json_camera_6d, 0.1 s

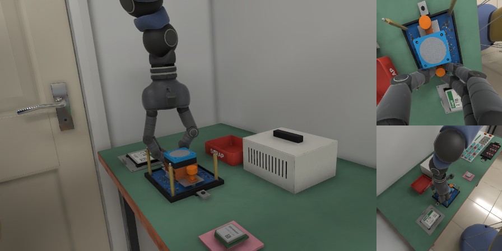R -41 65 646, 8 96 26, -98 12 -14, 13, tips 0 -19 176, 15 18 178, -15 15 179. Camera 277, -8 -96 -25
{"arm": {"position": [-0.041, 0.065, 0.646], "rotation": [0.169, 0.240, -0.956, -0.983, 0.116, -0.144], "gripper": 0.013, "thumb": [0.000, -0.019, 0.176], "index": [0.015, 0.018, 0.178], "middle": [-0.015, 0.015, 0.179]}}

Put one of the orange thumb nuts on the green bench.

{"arm": {"position": [-0.041, 0.065, 0.646], "rotation": [0.169, 0.240, -0.956, -0.983, 0.116, -0.144], "gripper": 0.000, "thumb": [0.000, -0.010, 0.174], "index": [0.015, 0.011, 0.176], "middle": [-0.015, 0.011, 0.177]}}
